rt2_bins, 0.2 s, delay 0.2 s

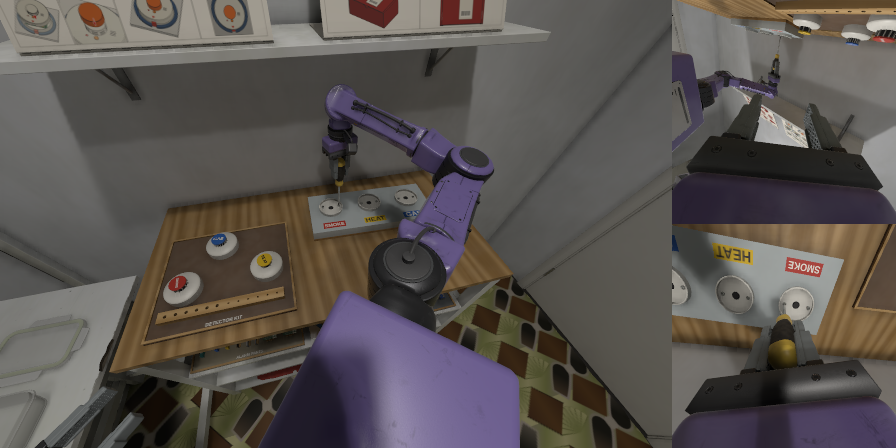R 354 -610 211, 0 -1 -100, 53 84 -1, 30. L 396 82 194, 0 -100 -6, 100 0 0, 60. Base. Head -62 49. Camera 85 -68 650, 30 -58 -75, -89 -46 0

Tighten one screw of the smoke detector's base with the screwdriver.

0 129 129 128 127 128 49 199 128 128 128 128 128 128 91 128 128 128 128 128
